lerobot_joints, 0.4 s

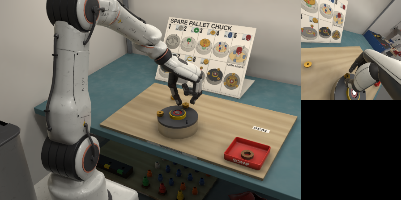R joints -7 11 114 -61 54 76, 615 -36 100, -2 0 -100, 60 -80 -1, 13, tips 21 42 177, 21 92 178, 9 62 105, -14 57 94, -30 56 84. Torso joints 481. Base. Camera -450 -595 776, 72 49 -49, 53 -85 -6
{"j1.pos": -7.2, "j2.pos": 10.8, "j3.pos": 113.5, "j4.pos": -60.6, "j5.pos": 54.4, "j6.pos": 75.9, "grip.pos": 10, "thumb_x.pos": 21.3, "thumb_y.pos": 42.3, "thumb_z.pos": 176.7, "index_x.pos": 21.5, "index_y.pos": 91.9, "index_z.pos": 178.0, "middle_x.pos": 9.2, "middle_y.pos": 61.6, "middle_z.pos": 105.4, "ring_x.pos": -13.8, "ring_y.pos": 57.2, "ring_z.pos": 93.9, "little_x.pos": -30.1, "little_y.pos": 55.7, "little_z.pos": 84.1, "t1.pos": 481.3, "forward.pos": 0.0, "left.pos": 0.0, "turn_left.pos": 0.0}

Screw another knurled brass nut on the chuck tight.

{"j1.pos": -5.3, "j2.pos": 9.1, "j3.pos": 118.0, "j4.pos": -60.0, "j5.pos": 43.5, "j6.pos": 73.6, "grip.pos": 6, "thumb_x.pos": 21.3, "thumb_y.pos": 46.4, "thumb_z.pos": 176.2, "index_x.pos": 21.7, "index_y.pos": 87.4, "index_z.pos": 177.5, "middle_x.pos": 8.2, "middle_y.pos": 61.6, "middle_z.pos": 105.4, "ring_x.pos": -14.8, "ring_y.pos": 57.2, "ring_z.pos": 93.9, "little_x.pos": -30.1, "little_y.pos": 55.7, "little_z.pos": 85.1, "t1.pos": 481.3, "forward.pos": 0.0, "left.pos": 0.0, "turn_left.pos": 0.0}
